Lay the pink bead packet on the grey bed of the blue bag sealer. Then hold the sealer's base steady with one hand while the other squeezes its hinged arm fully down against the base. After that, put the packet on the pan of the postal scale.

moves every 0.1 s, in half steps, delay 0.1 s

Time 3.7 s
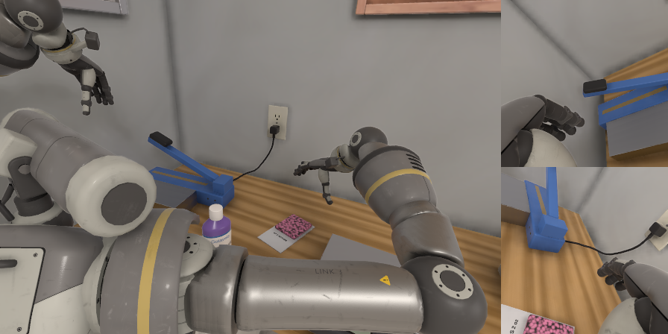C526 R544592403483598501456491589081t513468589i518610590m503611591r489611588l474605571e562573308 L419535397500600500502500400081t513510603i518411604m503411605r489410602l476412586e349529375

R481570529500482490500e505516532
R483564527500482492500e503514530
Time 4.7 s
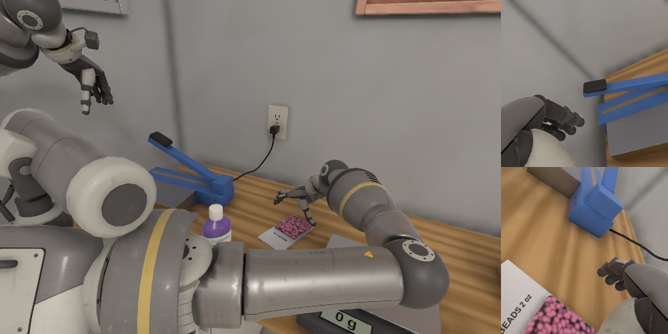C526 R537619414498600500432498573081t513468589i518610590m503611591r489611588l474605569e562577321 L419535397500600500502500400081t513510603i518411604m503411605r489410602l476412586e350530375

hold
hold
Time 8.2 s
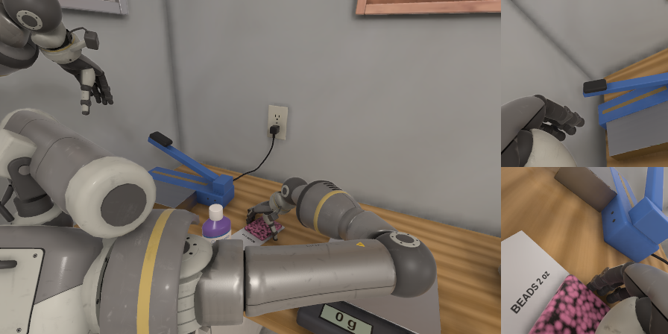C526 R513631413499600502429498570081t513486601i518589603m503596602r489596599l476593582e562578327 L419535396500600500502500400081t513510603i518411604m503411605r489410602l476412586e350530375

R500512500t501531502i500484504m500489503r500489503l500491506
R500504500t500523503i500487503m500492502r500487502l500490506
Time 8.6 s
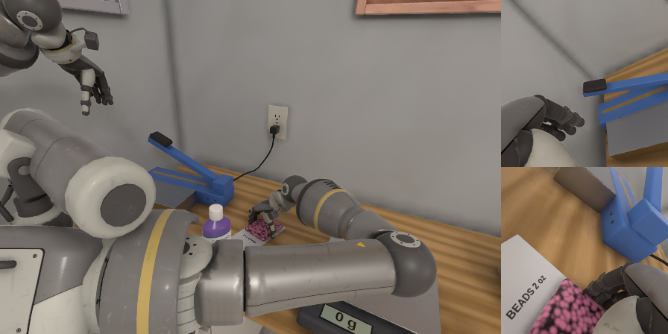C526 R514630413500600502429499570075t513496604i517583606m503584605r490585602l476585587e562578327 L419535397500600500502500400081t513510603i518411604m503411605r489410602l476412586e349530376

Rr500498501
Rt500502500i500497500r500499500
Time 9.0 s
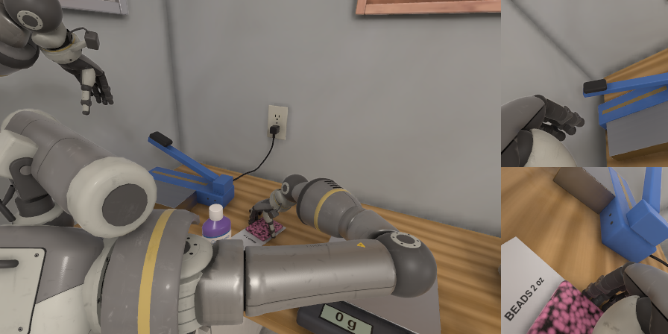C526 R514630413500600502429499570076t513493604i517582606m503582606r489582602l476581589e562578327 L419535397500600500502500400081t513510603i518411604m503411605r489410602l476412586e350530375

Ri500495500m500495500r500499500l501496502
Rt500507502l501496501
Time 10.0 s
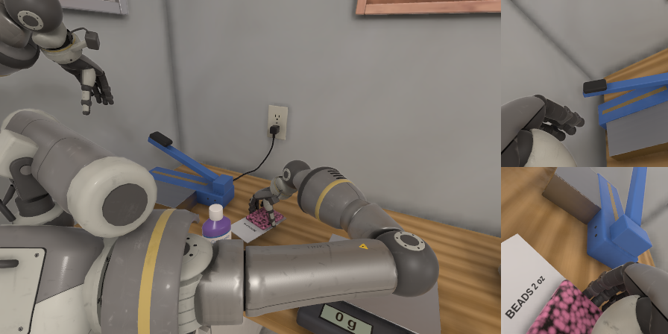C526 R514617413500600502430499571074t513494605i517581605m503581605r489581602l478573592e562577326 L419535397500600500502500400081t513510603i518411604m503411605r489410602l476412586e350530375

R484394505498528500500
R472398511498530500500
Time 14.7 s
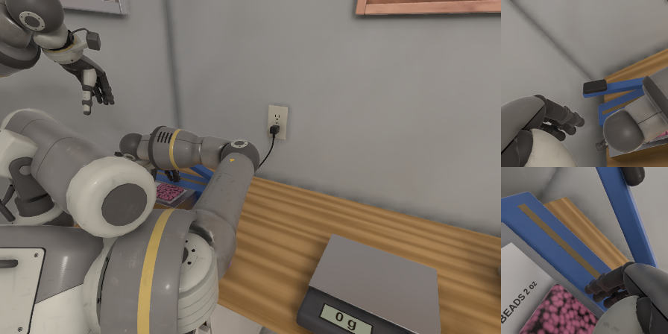C526 R431610443501600501540499592081t513490603i518589604m503590605r489590602l477585587e498566397 L419535398500600500502500400081t513510603i518411604m503411605r489410602l476412586e350530376

R546454454 L514522565500490500500
R564466444e569476473 L517528583500486500500
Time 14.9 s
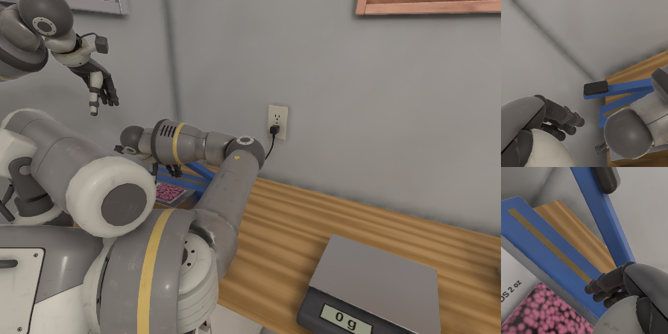C526 R435604440501600501540499592081t513490603i518589604m503590605r489590602l477585587e501564396 L420537404500600500504500400081t513510603i518411604m503410605r489410602l476412586e350531377

R576480445e579484465 L519532591500482500500e527514521
R585490463e580498461 L517534593500482500500e533512523
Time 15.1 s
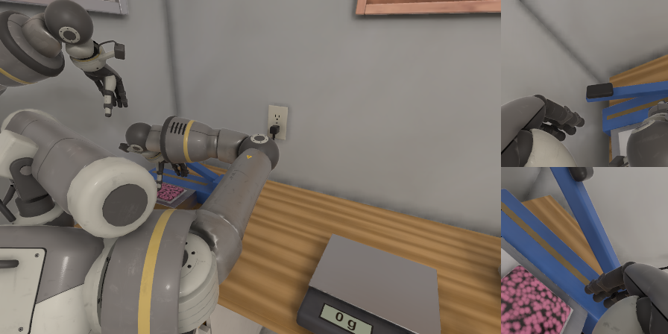C526 R443601433500600501540499592081t513490603i518589604m503590605r489590602l477585587e508561393 L422541413500600499510499401081t513510603i518411604m503410605r489410602l476412586e353533380

R590492493498500500500e580504457 L519532593502482500500e537514521
R589496521e568508458 L518534595502482500500e543516524
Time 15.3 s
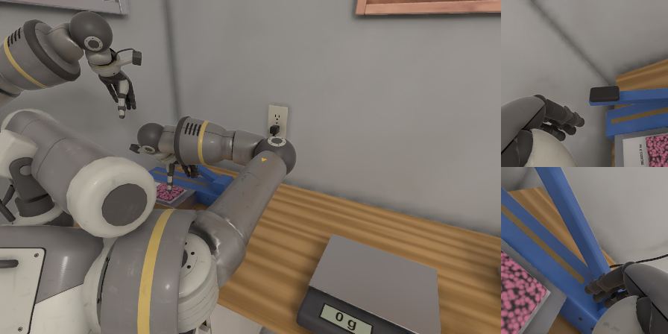C526 R452600430500600501540499592081t513490603i518589604m503590605r489590602l477585587e518561388 L424544423500600499517499401081t513510603i518411604m503410605r489410602l476412586e357534382

R585502541e555512464 L516536597502480500500e549516524
R570512545e539514473 L517536593502480500500e553516520
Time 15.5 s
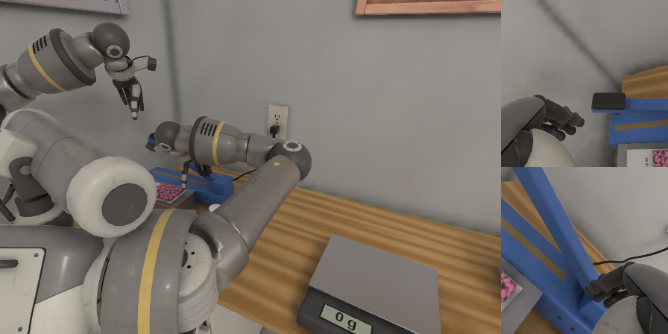C526 R462600434500600500540500592081t513490603i518589604m503590605r489590602l477585587e525562384 L426548434500600500524500403081t513510603i518411604m503410605r489410602l476412586e362536385

R551526536 L519540591500482500500e559518520
R529530523 L517546589500482500500e559524518
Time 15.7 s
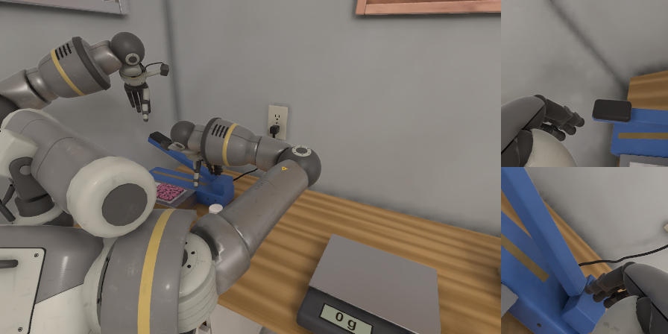C526 R469601438500600500540500592081t513490603i518589604m503590605r489590602l477585587e530563381 L427552444500600500532500405081t513510603i518411604m503410605r489410602l476412586e368538387

R514526511 L515554585502482500500e561526518
R506518504 L513560573502486500500
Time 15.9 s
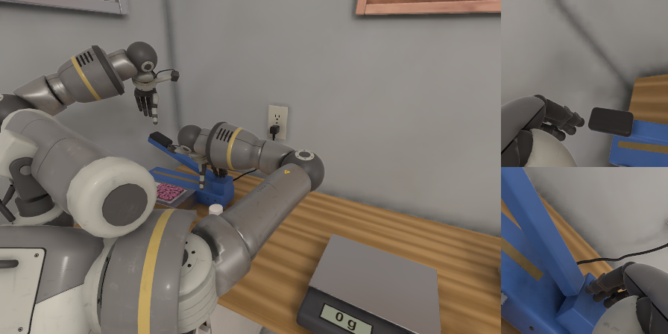C526 R472605440501600500540500592081t513490603i518589604m503590605r489590602l477585587e532565380 L429558454500600499538499408081t513510603i518411604m503410605r489410602l476412586e375541389

R502516500 L512566556502490500500
R500514500 L507564540
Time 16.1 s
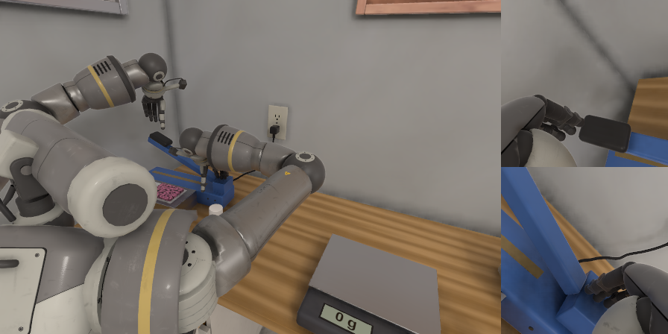C526 R472606441501600501540499592081t513490603i518589604m503590605r489590602l477585587e532566380 L430564461500600499543500410081t513510603i518411604m503410605r489410602l476412586e381544391

L503552522
L502532508
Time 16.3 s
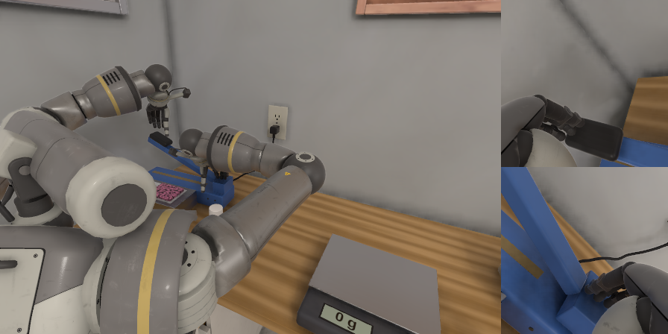C526 R472607441501600502540498592081t513490603i518589604m503590605r489590602l477585587e533567379 L431571465500600500544500410081t513510603i518411604m503410605r489410602l476412586e384548393

R500512500 L502514502
hold
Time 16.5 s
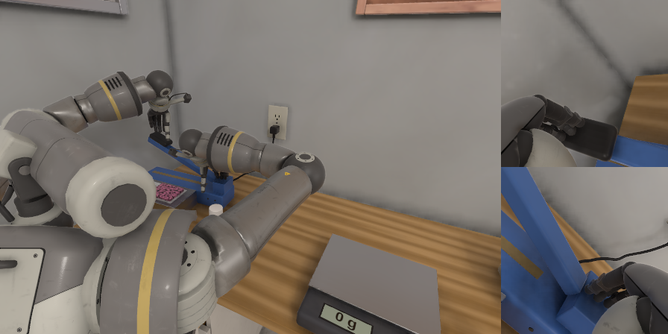C526 R472607441501600502540498592081t513490603i518589604m503590605r489590602l477585587e533567379 L431574465500600500544500410081t513510603i518411604m503410605r489410602l476412586e383550393

Rm501500501
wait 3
L500500504
hold
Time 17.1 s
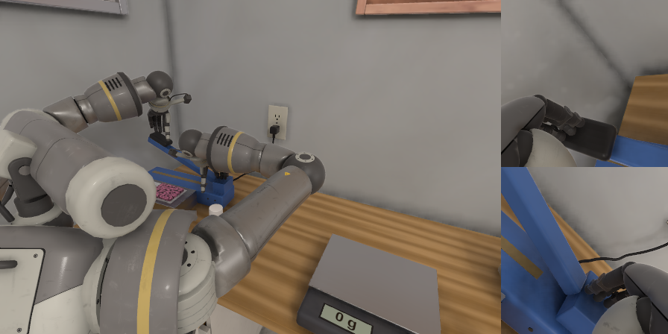C526 R472607441502600502540497591081t513490603i518589604m503590605r489590602l477585587e532567380 L431574465500600500544500410081t513510603i518411604m503410605r489410602l476412586e383550394

L502500502
hold
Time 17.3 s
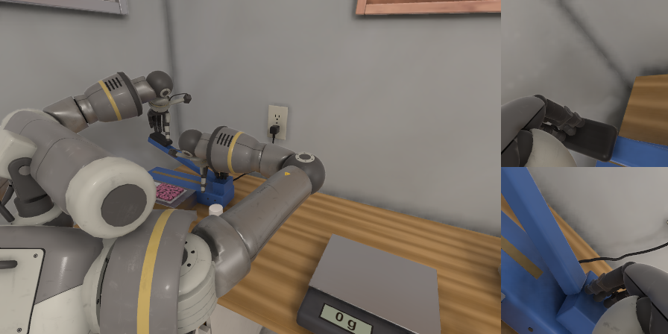C526 R472607441502600502540497591081t513490603i518589604m503590605r489590602l477585587e532567380 L431574466500600500544500410081t513510603i518411604m503410605r489410602l476412586e383550394

hold
R500512500 L502512502
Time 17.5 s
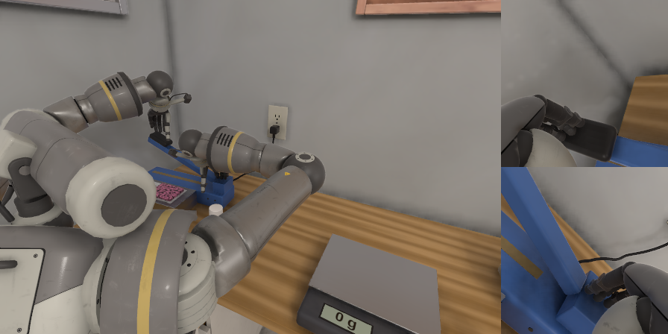C526 R472607441502600502540497591081t513490603i518589604m503590605r489590602l477585587e532567380 L431574466500600500544500410081t513510603i518411604m503410605r489410602l476412586e383550394

R500514500 L502524504
Rm500500502 L498530506
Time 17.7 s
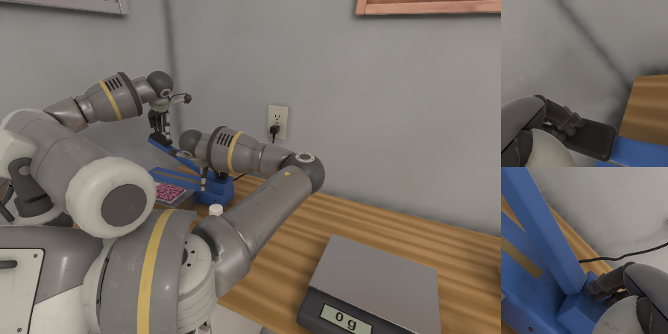C526 R472607441502600502540497591081t513490603i518589604m503590605r489590602l477585587e533567380 L431575466500600500544500410081t513510603i518411604m503410605r489410602l476412586e383551394

L494534508
R500516500 L488544510
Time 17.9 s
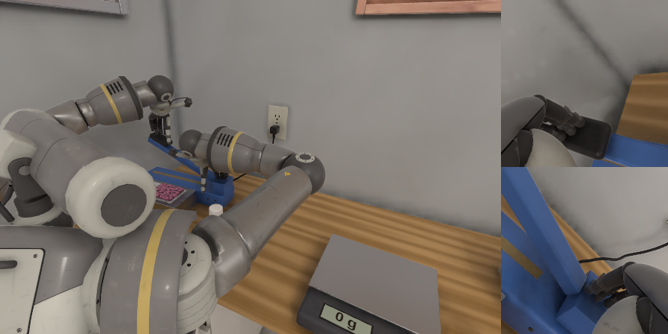C526 R472607441502600502540497591081t513490603i518589604m503590605r489590602l477585587e533567380 L431578466500600500544500410081t513510603i518411604m503410605r489410602l476412586e382552394

R500518502 L479562513e474524507
L475574515
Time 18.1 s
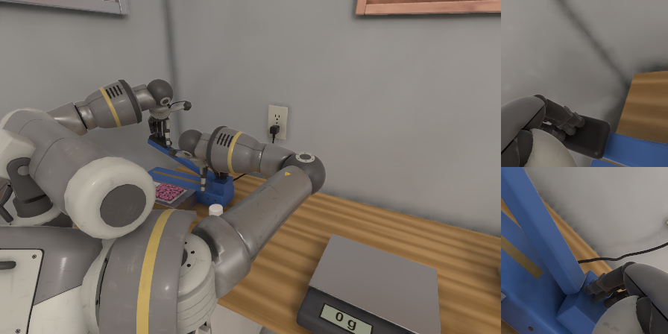C526 R472607440501600503540497592081t513490603i518589604m504590606r489590602l477585587e533567379 L430580466499600501544502410081t513510603i518411604m503410605r489409602l476412586e381554395

R500520502 L477576513
Rm500499500 L481580513m500500501
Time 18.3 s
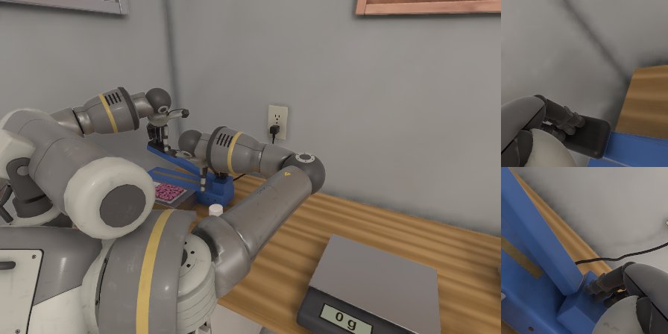C526 R472607440502600503540497591081t513490603i518589604m503590606r489590602l477585587e533567380 L428587468499600502544502410081t513510603i518411604m503410604r489410602l476412586e378557395

L484580511
L488572510494498498500m500500502
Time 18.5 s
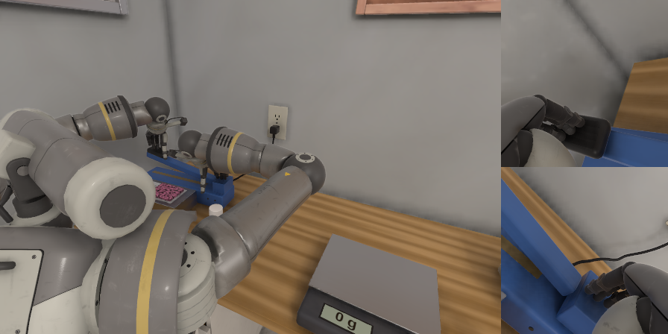C526 R472607440502600503540496591081t513490603i518589604m503591605r489590602l477585587e533567380 L426593468499600502544503410081t513510603i518411604m503410604r489410602l476412586e375560396

L492560508
L496550506
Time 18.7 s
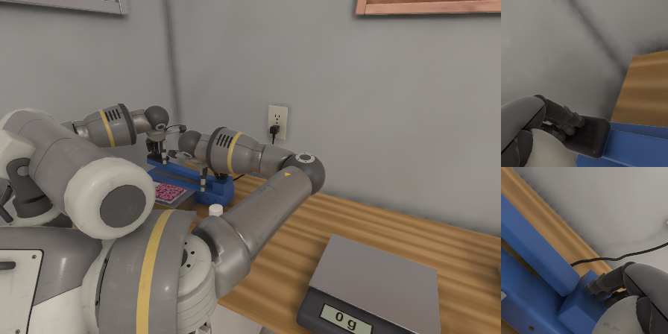C526 R472607440502600503540496591081t513490603i518589604m503591604r489590602l477585587e533567380 L424599469499600503544503410081t513510603i518411604m503410604r489410602l476412586e374564397

Rm500497502 L496542506
L498534504
